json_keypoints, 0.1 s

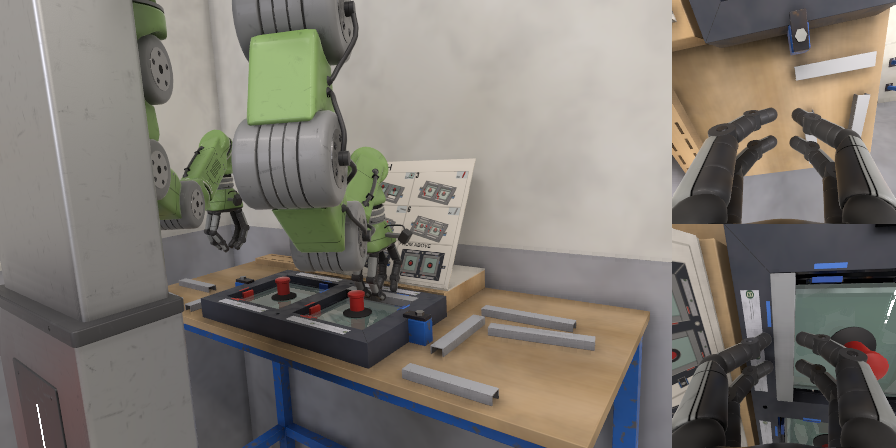R 453 -25 56, 13 0 -99, -99 -1 -13, 26, tips 19 -21 146, 18 21 146, -18 21 147, -18 -21 146. L 412 429 121, 0 0 -100, -98 20 -1, 15, tips 18 16 147, 18 -15 147, -18 -16 147, -18 15 146. Base. Camera -318 -579 351, 75 64 -16, 64 -76 -7
{"right": {"points": [438.0, -24.9, 174.5, 476.4, -24.8, 58.5, 430.5, -25.3, 52.5], "thumb": [18.5, -21.1, 146.1], "index": [18.4, 21.2, 146.2], "middle": [-18.4, 21.2, 146.6], "ring": [-18.4, -21.4, 145.9]}, "left": {"points": [411.5, 428.9, 240.7, 394.8, 432.2, 120.6, 429.3, 425.1, 120.8], "thumb": [18.5, 15.8, 146.9], "index": [18.4, -15.4, 146.7], "middle": [-18.4, -15.6, 146.6], "ring": [-18.4, 15.0, 146.4]}, "base": [0.0, 0.0, 0.000]}

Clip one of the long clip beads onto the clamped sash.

{"right": {"points": [438.4, -24.9, 174.6, 476.4, -24.7, 58.4, 430.3, -25.2, 52.6], "thumb": [18.5, -21.2, 146.0], "index": [18.4, 20.4, 146.2], "middle": [-18.4, 19.8, 146.5], "ring": [-18.4, -22.0, 146.0]}, "left": {"points": [411.5, 428.9, 240.8, 394.8, 432.1, 120.7, 429.3, 425.1, 120.9], "index": [18.4, -14.6, 146.5], "middle": [-18.4, -15.7, 146.6], "ring": [-18.4, 14.3, 146.6]}, "base": [-0.1, 0.0, 0.000]}
